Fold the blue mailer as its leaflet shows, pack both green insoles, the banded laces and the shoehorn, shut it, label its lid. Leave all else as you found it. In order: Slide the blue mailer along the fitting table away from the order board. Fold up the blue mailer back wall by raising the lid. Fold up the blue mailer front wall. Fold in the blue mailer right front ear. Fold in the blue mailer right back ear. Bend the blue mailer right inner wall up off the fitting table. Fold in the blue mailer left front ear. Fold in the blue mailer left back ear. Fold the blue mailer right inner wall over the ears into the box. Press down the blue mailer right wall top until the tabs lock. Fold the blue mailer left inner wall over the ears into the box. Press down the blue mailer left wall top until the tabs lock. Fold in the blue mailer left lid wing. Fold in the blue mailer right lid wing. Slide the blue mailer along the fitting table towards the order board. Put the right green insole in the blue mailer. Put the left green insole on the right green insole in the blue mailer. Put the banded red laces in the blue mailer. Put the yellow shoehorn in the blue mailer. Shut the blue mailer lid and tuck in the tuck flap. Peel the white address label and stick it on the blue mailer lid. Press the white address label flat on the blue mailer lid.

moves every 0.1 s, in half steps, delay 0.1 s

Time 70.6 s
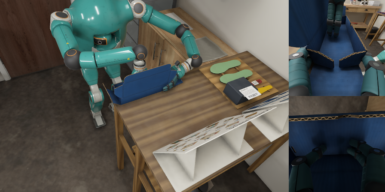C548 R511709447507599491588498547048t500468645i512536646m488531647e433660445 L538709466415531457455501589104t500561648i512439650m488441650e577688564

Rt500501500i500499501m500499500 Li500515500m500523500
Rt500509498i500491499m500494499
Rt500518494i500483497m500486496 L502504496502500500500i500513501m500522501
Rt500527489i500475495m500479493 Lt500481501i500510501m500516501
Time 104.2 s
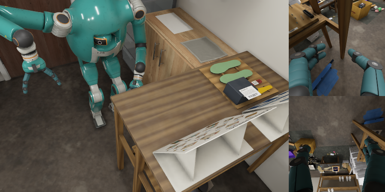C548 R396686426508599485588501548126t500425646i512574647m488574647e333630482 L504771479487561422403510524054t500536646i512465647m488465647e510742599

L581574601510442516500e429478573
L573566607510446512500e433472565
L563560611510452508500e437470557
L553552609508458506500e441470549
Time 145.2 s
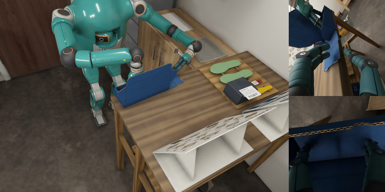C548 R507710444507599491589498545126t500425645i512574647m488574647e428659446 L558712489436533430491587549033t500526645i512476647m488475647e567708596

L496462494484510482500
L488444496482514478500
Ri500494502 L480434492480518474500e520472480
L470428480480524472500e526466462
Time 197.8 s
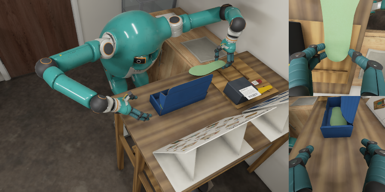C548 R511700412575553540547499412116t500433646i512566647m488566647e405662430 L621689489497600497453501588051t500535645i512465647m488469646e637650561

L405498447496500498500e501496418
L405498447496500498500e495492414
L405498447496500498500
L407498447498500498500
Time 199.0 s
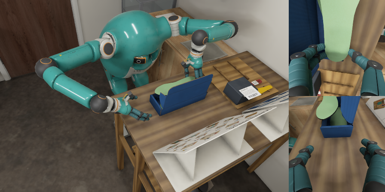C548 R511700411575553540547499412116t500433646i512566647m488566647e405662430 L576690453505599490454511588051t500535645i512465647m488469646e626648509

hold
L502500498
L508506488498500498500
L512512478496500494500
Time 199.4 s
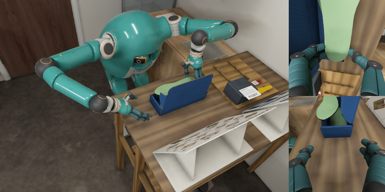C548 R511700412575553539547499412116t500433646i512566647m488566647e405662430 L576690453505599489454512588051t500535645i512465647m488469646e626648510

L514520472498500488500
L512524474500498486500
L506526482502498484500
L502524492504498484500
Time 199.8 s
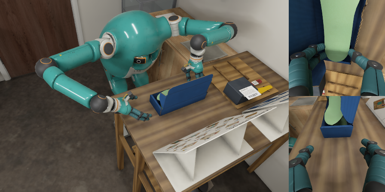C548 R511700412575553539547499412116t500433646i512566647m488566647e405662430 L578694448513598488455517588051t500535645i512465647m488469646e624649506

L500514498502498488500
hold
L500500500
hold
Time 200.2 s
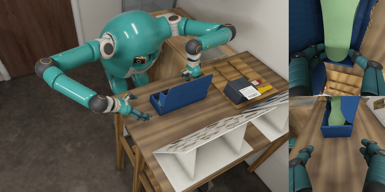C548 R511700411575553540547499412116t500433646i512566647m488566647e405662430 L579698447521597490455519587051t500535645i512465647m488469646e621649503

Lt500492499i500507499m500506499
Lt500497500i500502500m500502500
Lt500501500i500499500m500499500
Lt500502500i500498500m500498500
Lt500503500i500496500m500496500
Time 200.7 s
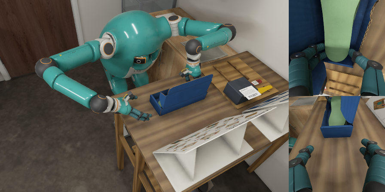C548 R511700412575553539547499412116t500433646i512566647m488566647e405662430 L579698447521597490455519587053t500536646i512464647m488469647e621649503

hold
hold
hold
hold
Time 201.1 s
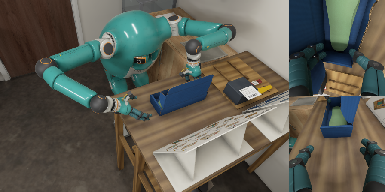C548 R511700412575553540547499412116t500433646i512566647m488566647e405662430 L579698447521597490455519587059t500539646i512461647m488465647e621649503

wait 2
L502498500
L502494502502500502500
L500480512502502508500
L496464528504502514500i500501500m500497500
L501458562506504520500
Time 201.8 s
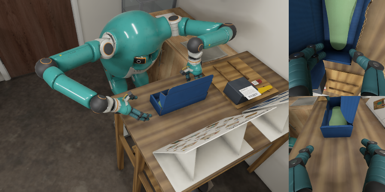C548 R511700411575553540547499412116t500433646i512566647m488566647e405662430 L579695449517598490455516588059t500539646i512461647m488465647e622649504

L513460588506510524500
L549472593508522520500
L583484583508534512500e549506615
L603492573508542508500
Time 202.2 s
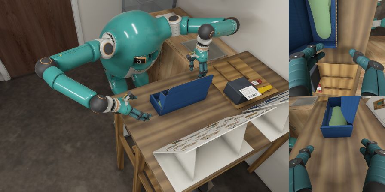C548 R511700412575553539547499412116t500433646i512566647m488566647e405662430 L585687466502600494464506593060t500539646i512462647m488463647e631648520

L611492567506546504500
L615494565506548502500
L617496561506550502500
L617498551504556500500
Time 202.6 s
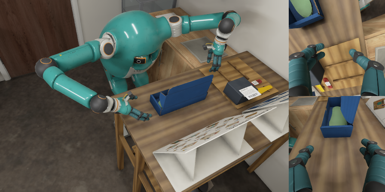C548 R511700412575553539547499412116t500433646i512566647m488566647e405662430 L609686481497600498497502600060t500539646i512462647m488463647e638651544

L621500541502560498500e499502564
L624502534500564496500e497500550
L624504532500566496500e496500536
L624506526500566496500e498502520
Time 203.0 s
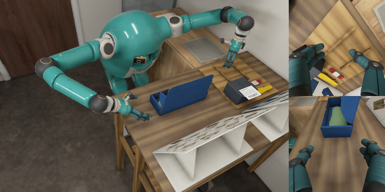C548 R511700412575553539547499412116t500433646i512566647m488566647e405662430 L635686490497600500540501591060t500539646i512462647m488463647e638652559

L624508514500564494500
L618514481498560496500
L605522445500552496500
L593526423500544496500
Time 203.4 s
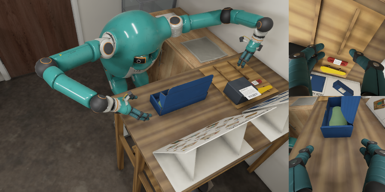C548 R511700412575553539547499412116t500433646i512566647m488566647e405662430 L661688490499600500576501565060t500539646i512462647m488463647e638653558

L579524417500536496500
L559520431500528498500
L541514447500520498500
L522506470500510496500
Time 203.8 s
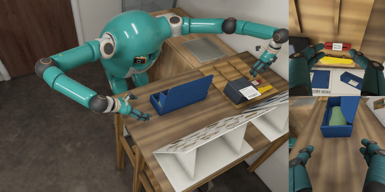C548 R511700411575553539547499412116t500433646i512566647m488566647e405662430 L677693476499600501589501545060t500539646i512462647m488463647e638657536

hold
L500500498498502498500
hold
L500500498
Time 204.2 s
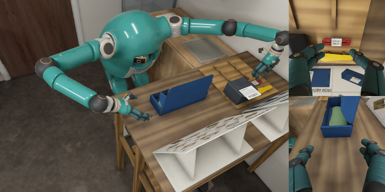C548 R511700412575553539547499412116t500433646i512566647m488566647e405662430 L678694474500600501591500542060t500539646i512462647m488463647e637657531

L498502498t500504500i500496500m500495500
L498522498500498500500t500512500i500488500m500487500
L498542500t500520500i500480500m500479500e504512518
L498552502500498500500t500523500i500477500m500477500
